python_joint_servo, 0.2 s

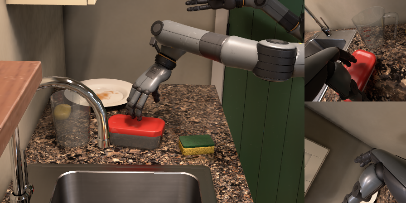R joints -29 54 54 137 -107 42 -71, 456 -324 342, 75 66 3, 65 -72 -22, 96, tips 17 -13 122, 29 106 124, 6 107 125, -18 107 121. L joints 87 52 -76 81 -114 82 -82, 654 111 110, 4 -21 -98, -70 -70 12, 94, tips 17 9 123, 29 -101 125, 6 -102 124, -17 -99 121. Torso joints 653. Camera 650 1504 722, -1 -92 -39, -100 1 2
right.servo_j([-0.507, 0.937, 0.950, 2.393, -1.866, 0.739, -1.232])
right.gripper.move(0.096)
right.move_thumb(0.017, -0.013, 0.122)
right.move_index(0.029, 0.106, 0.124)
right.move_middle(0.006, 0.107, 0.125)
right.move_ring(-0.018, 0.107, 0.121)
left.servo_j([1.517, 0.907, -1.320, 1.417, -1.981, 1.439, -1.432])
left.gripper.move(0.094)
left.move_thumb(0.017, 0.009, 0.123)
left.move_index(0.029, -0.101, 0.125)
left.move_middle(0.006, -0.102, 0.124)
left.move_ring(-0.017, -0.099, 0.121)
torso.move(0.653)

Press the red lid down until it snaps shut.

left.servo_j([1.510, 0.911, -1.308, 1.405, -1.937, 1.419, -1.542])
left.gripper.move(0.087)
left.move_thumb(0.017, 0.005, 0.124)
left.move_index(0.029, -0.099, 0.125)
left.move_middle(0.006, -0.101, 0.124)
left.move_ring(-0.017, -0.097, 0.121)
